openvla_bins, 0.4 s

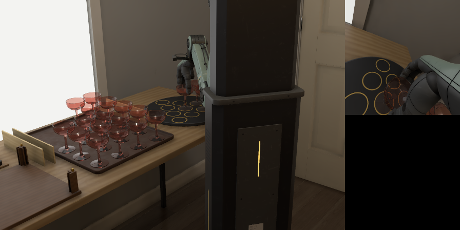R 59 -130 2066, 3 93 36, -26 -34 90, 79, tips 19 4 149, 31 102 150, 8 102 150, -14 51 67. Camera 1509, -3 -94 -35

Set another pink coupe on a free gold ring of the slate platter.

128 127 127 128 128 128 204 128 127 128 128 133 128 128 133 128 128 126 135
